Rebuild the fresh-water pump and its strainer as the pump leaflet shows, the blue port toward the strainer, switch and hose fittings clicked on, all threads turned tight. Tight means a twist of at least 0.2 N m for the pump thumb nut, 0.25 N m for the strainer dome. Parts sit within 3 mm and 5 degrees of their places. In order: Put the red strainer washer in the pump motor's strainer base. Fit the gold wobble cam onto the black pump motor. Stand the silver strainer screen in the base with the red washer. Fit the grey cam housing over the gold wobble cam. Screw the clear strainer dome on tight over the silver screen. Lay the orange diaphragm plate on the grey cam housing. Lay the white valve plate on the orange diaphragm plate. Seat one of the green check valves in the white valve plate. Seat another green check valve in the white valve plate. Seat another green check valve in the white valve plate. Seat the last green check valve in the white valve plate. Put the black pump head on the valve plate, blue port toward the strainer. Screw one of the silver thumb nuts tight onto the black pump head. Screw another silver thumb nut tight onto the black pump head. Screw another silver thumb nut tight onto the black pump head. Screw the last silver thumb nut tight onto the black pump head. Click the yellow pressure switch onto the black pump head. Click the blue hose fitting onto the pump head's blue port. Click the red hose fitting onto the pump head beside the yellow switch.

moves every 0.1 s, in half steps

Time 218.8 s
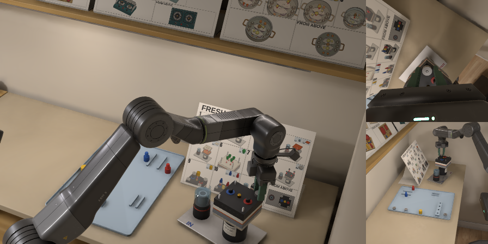C534 R566760544500600500523500403033e482674514

R498496499500388500500
R498498499500388500500
R497498497500388500500
R497498497500388500500
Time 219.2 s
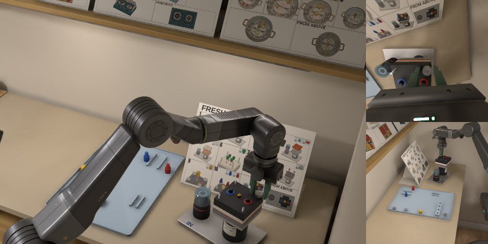C534 R566760545500600500588500452033e482674514

R499498498500390500500
R498498499500390500500
R496498499500388500500
R496496499500388500500
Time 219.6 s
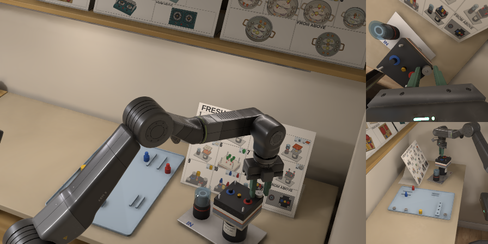C534 R566760545500600500595500532033e482674514

R499496498500388500500
R499498498500388500500
R498498499500388500500
R496498499500388500500
